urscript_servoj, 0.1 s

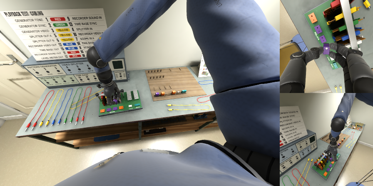R joints 115 2 -118 120 -55 9 -133, 534 127 135, 0 0 -100, 92 -39 0, 14, tips 0 -19 175, 15 18 177, -15 18 178. Torso joints 704. Base. Head -7 52. Camera 131 -11 713, 61 -7 -79, -12 -99 0
servoj([2.0028, 0.0425, -2.0625, 2.0971, -0.9646, 0.1484, -2.3195])
rq_move(232)
set_thumb([0.000, -0.019, 0.175])
set_index([0.015, 0.018, 0.177])
set_middle([-0.015, 0.018, 0.178])
set_torso([0.704])
set_base([0.000, 0.000, 0.0000])
set_head([-0.1218, 0.9034])

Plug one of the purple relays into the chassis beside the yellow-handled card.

servoj([2.0117, -0.0072, -2.0596, 2.0683, -0.9458, 0.1656, -2.5465])
rq_move(255)
set_thumb([0.000, 0.016, 0.156])
set_index([0.015, -0.011, 0.163])
set_middle([-0.015, -0.011, 0.164])
